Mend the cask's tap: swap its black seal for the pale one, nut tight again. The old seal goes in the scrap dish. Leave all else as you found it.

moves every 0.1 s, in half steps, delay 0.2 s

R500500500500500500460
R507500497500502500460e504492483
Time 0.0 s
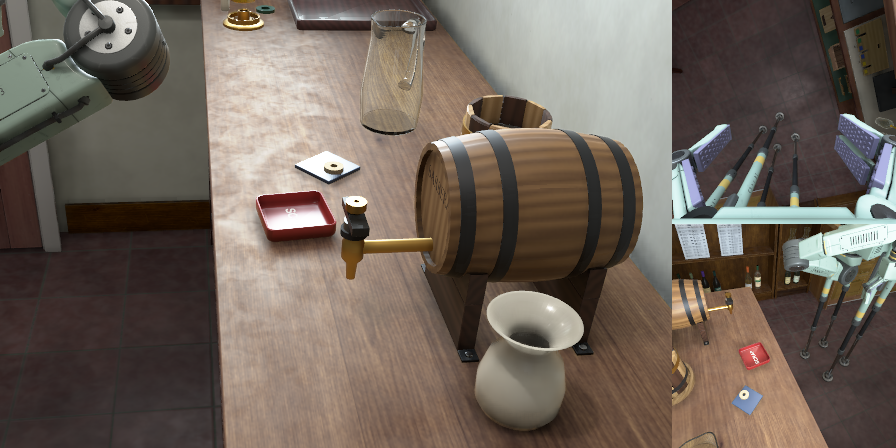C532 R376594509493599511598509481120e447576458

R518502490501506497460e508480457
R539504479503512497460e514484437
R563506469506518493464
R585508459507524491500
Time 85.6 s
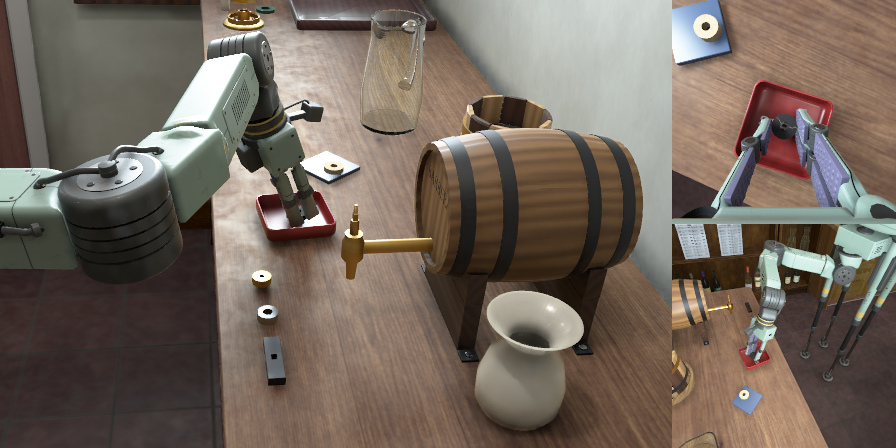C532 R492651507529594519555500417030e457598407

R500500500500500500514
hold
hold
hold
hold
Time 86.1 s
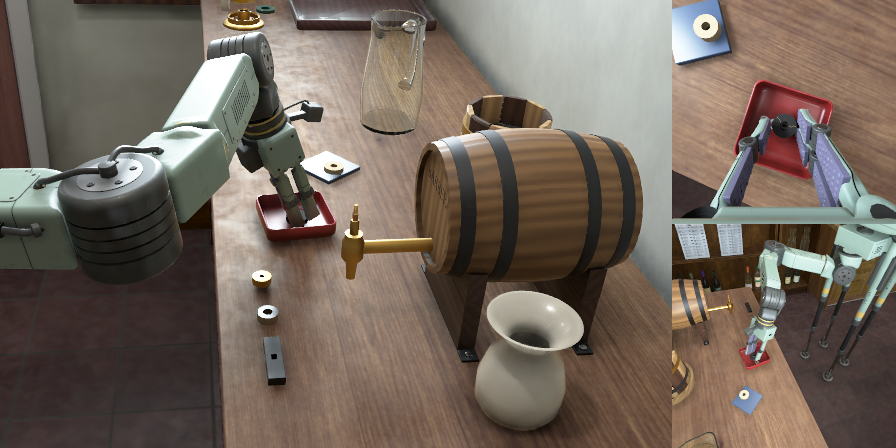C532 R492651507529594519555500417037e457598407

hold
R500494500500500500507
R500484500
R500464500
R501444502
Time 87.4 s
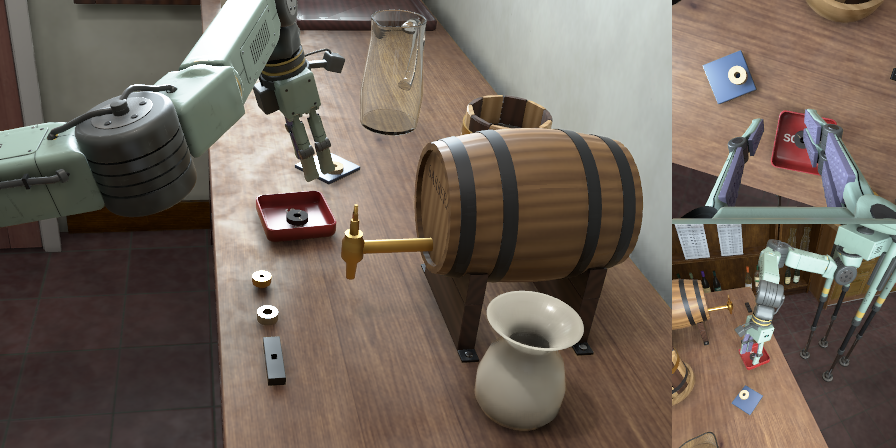C532 R498637521525596513542501409051e458590427

R531514587497526508500
R525526570498520505500
R518532547499514503500
R509532522500508500500
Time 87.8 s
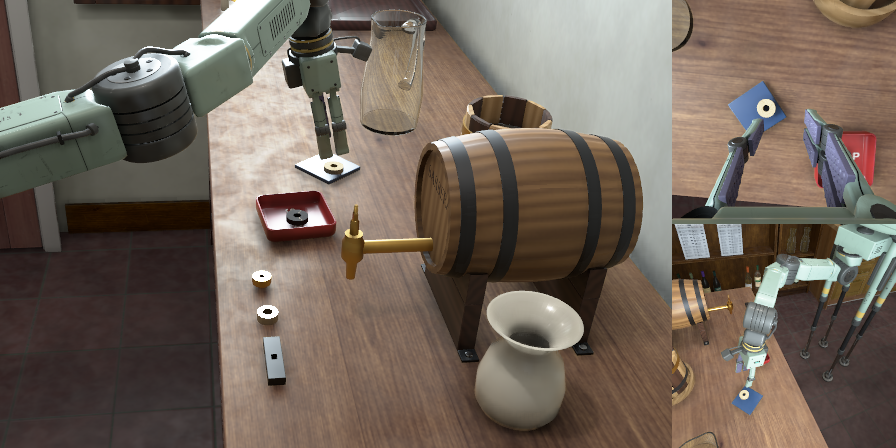C532 R504638540519598505523500403051e452592457

R505522507
R503512501
hold
hold
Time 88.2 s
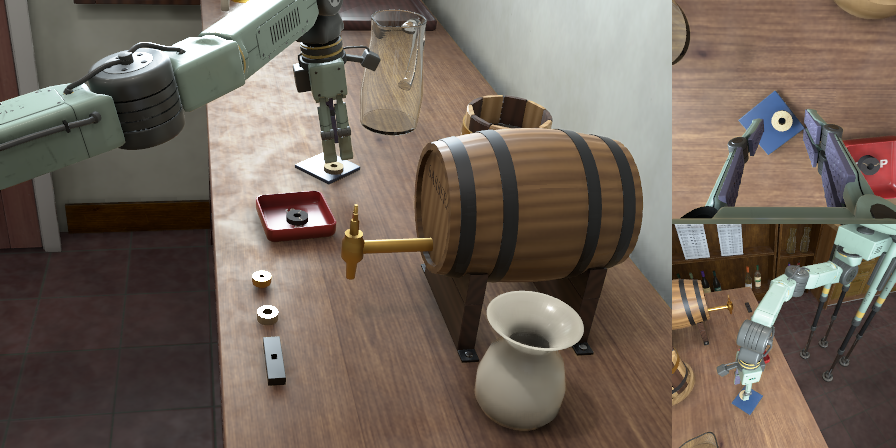C532 R506644546518598503517500401051e448596469

hold
R500506500
R499514503
R497524503
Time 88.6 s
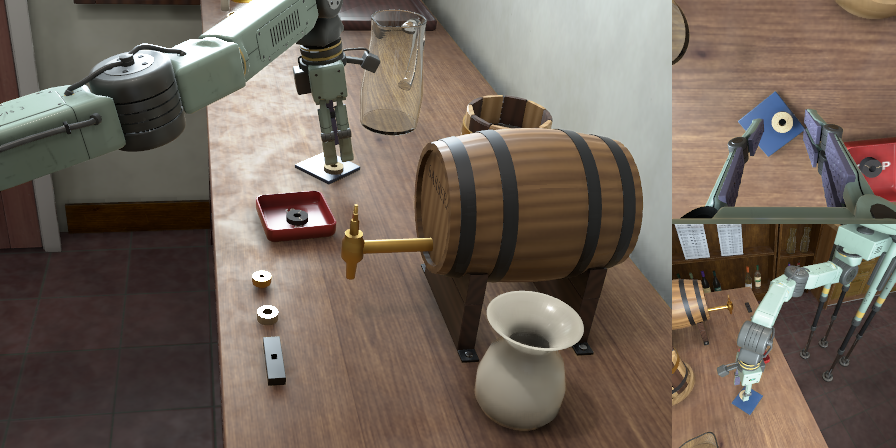C532 R506645546518598503517500401051e448596468

R497526503
R498522501
R500518500
R500512500
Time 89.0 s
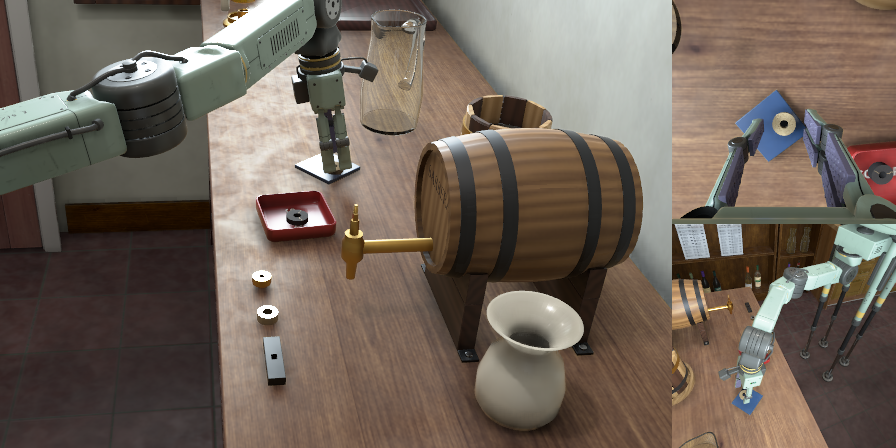C532 R506649547518598503517500401051e449598468

hold
hold
hold
R500498500500500500475
hold
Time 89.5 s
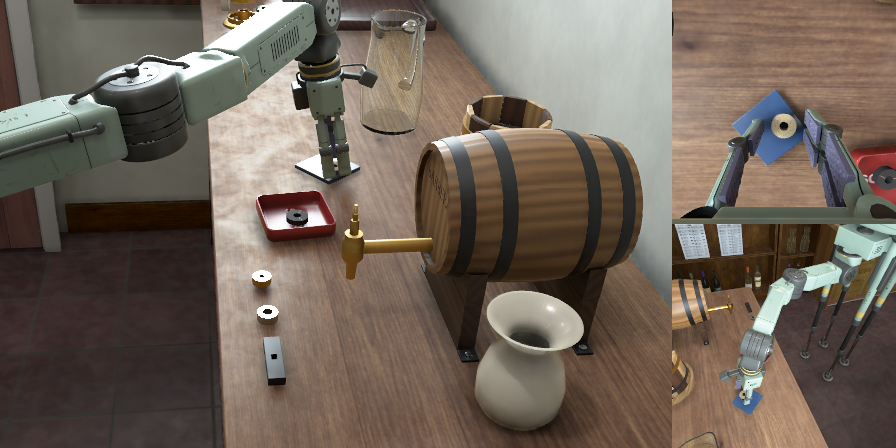C532 R506651547518598503517500401051e449599467

R500500500
hold
hold
hold
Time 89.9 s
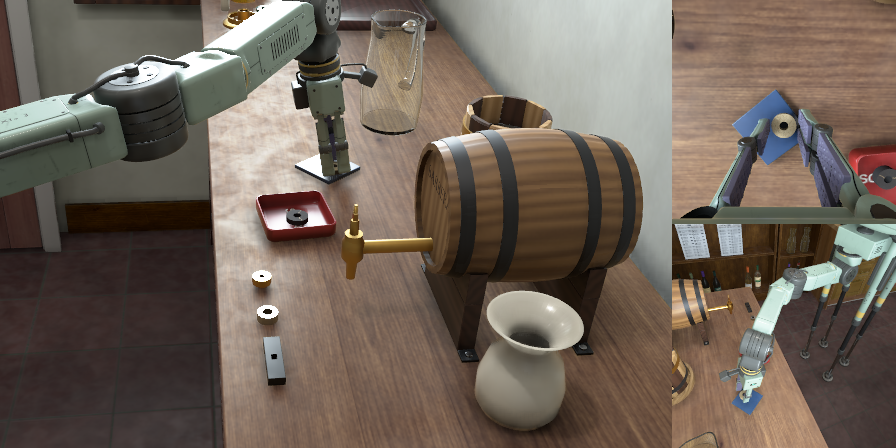C532 R506651547518598503517500401032e449599467

hold
R500500500500500500494
R500492500
R500480500
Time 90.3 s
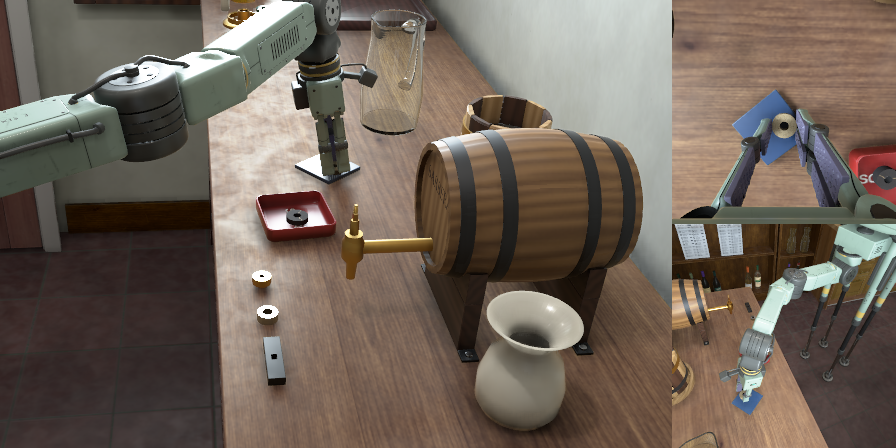C532 R506651547518598503517500401030e449599467

R499460492499498498500
R496442476501496497500
R496434450500490496500
R494440420502486495500
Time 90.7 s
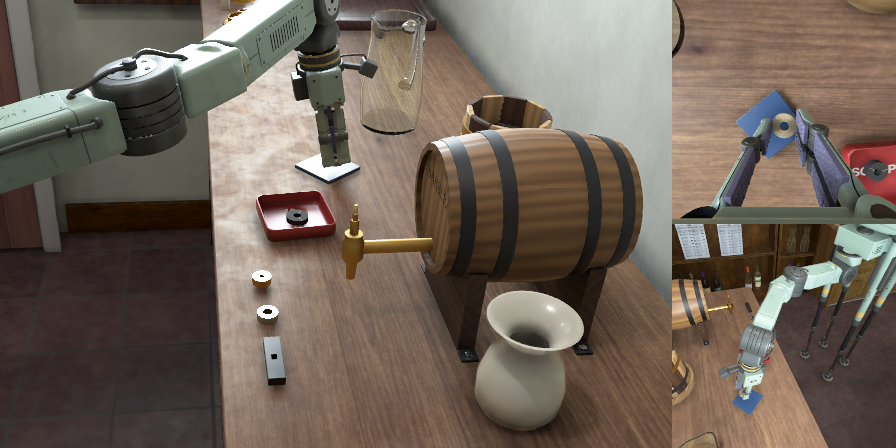C532 R506646546519598503518500402030e449597467

R491454402503482492500
R489460392503480492500e528480357
R490458389502478495500
R492458390502480495500
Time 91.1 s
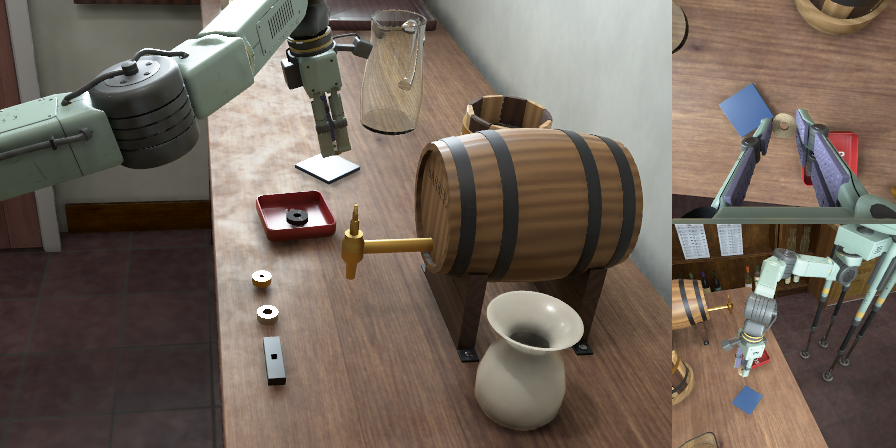C532 R504634530525597508528501404030e455590446

R495458391502484495500
R496458389500490496500
R501458391498498501500
R506458391498504505500
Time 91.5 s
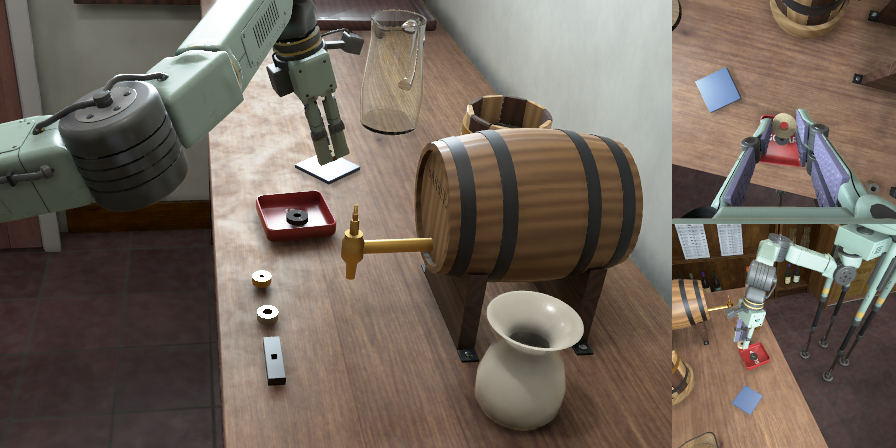C532 R502625507528595513540501408030e456586419

R512458390497514508500
R519458392497524512500
R525460391496528515500
R527466391495528513500
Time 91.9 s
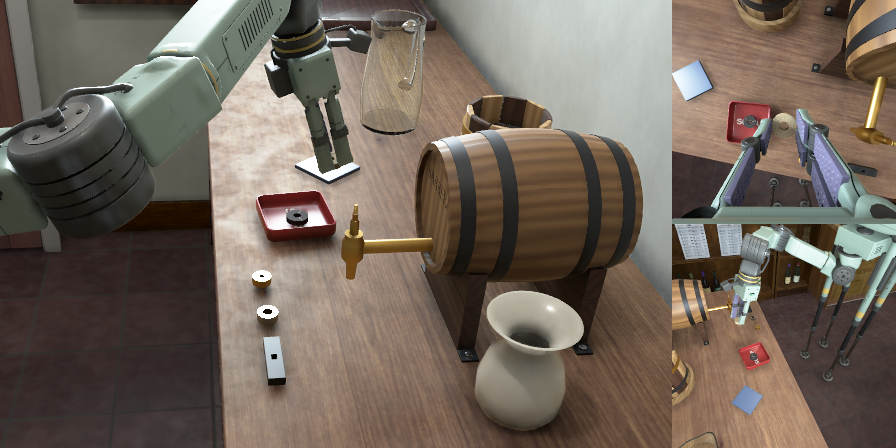C532 R504617485526596510534501406030e452582401

R528474392496522511500
R527486399496514506500
R520500420
R514510446
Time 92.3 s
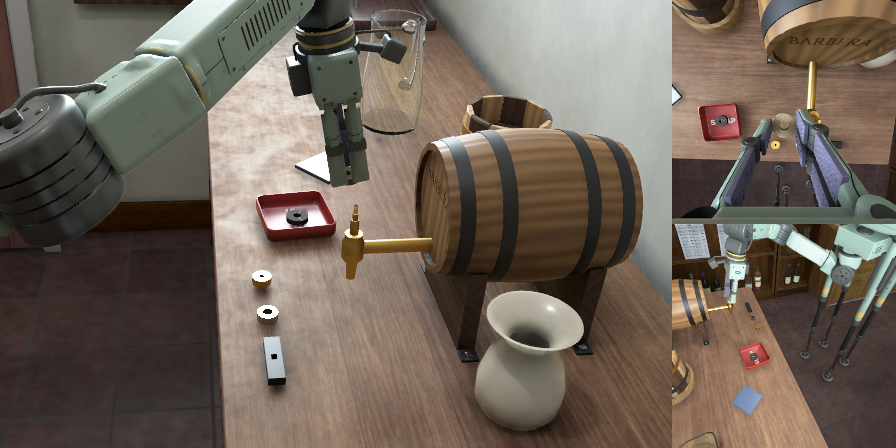C532 R509610463519598504518501402030e448579392

R506510473e497514482
R503506492
hold
hold
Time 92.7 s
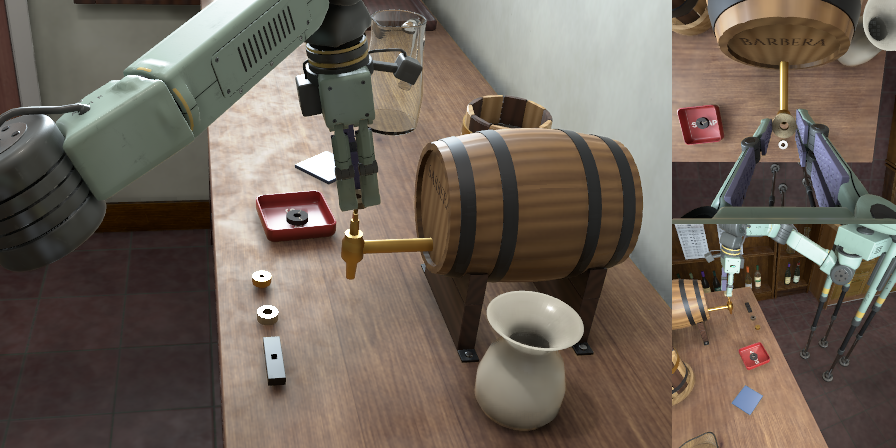C532 R511612453518598503517500401030e445580386

R500500500
hold
R500502500
R498506501
R498510501
R500512500
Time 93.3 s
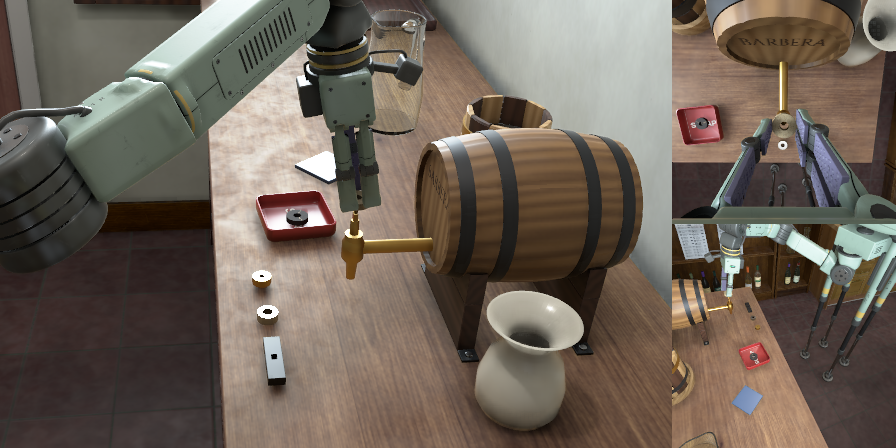C532 R512612453518598503516500401030e445581386

R502512499
R500512500
R500512500
R500512500
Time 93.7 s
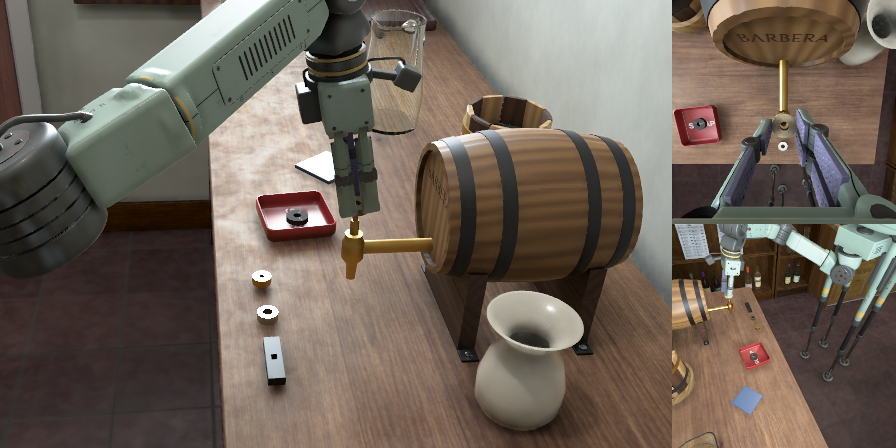C532 R512614453518598503516500401030e445582385

R500512500
R500514500
R500518500
R500522500
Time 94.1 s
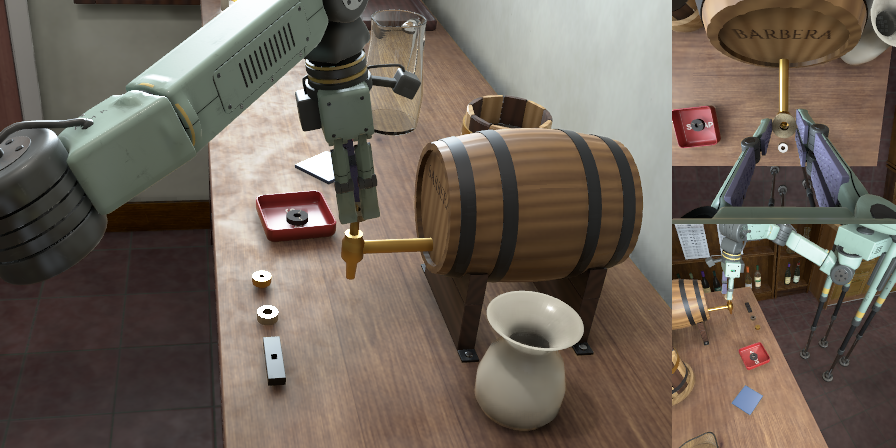C532 R512616453519598503516500401030e446583385

R500522500
R500520500
R499520498
R499522498
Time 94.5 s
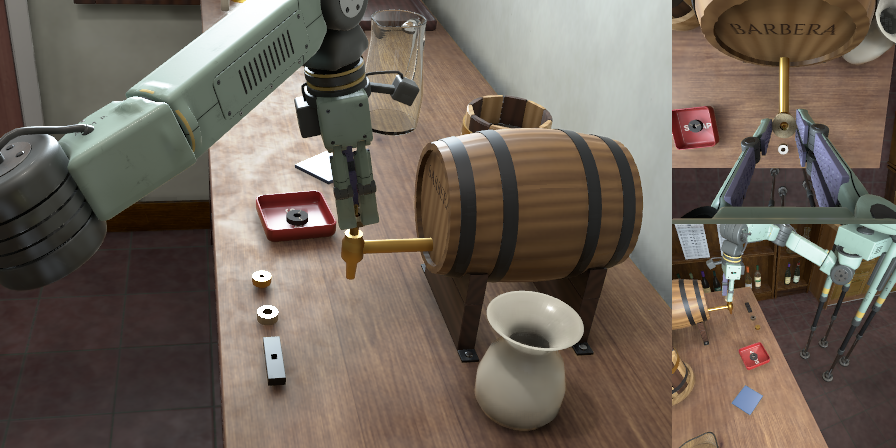C532 R512618454519598503516500401030e446584384

R500522500
R500520500
R500518500
R499518498
